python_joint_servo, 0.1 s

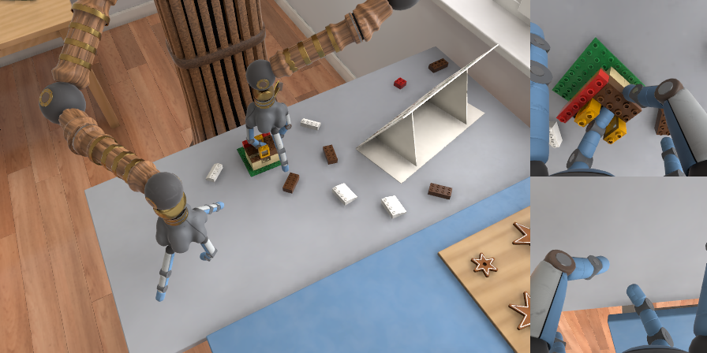R joints 57 59 -84 85 58 -92 -11, 718 -388 124, 0 0 -100, 79 61 0, 41, tips 0 -31 179, 144 0 159, 0 30 178, -146 0 158. L joints 18 77 -121 115 64 -69 14, 439 -35 74, 0 1 -100, 4 100 1, 25, tips 0 21 178, 123 0 175, -1 -24 177, -115 0 177. Torso joints 425. Base. Camera 1342 -357 1197, -56 18 -81, 42 90 -9
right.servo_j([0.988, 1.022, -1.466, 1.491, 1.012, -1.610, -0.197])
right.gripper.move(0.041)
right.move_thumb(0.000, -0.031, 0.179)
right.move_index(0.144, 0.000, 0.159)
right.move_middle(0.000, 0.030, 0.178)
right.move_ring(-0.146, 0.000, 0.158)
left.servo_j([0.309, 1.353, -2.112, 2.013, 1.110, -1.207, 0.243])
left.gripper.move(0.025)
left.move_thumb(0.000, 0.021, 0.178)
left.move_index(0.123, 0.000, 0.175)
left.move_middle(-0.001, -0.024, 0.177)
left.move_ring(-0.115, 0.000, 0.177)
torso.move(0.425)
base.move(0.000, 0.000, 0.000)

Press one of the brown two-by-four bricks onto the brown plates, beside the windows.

right.servo_j([0.988, 1.022, -1.466, 1.490, 1.012, -1.610, -0.197])
right.move_index(0.147, 0.000, 0.157)
right.move_middle(0.000, 0.029, 0.178)
left.gripper.move(0.010)
left.move_thumb(0.000, 0.012, 0.174)
left.move_index(0.126, 0.000, 0.173)
left.move_middle(-0.001, -0.010, 0.171)
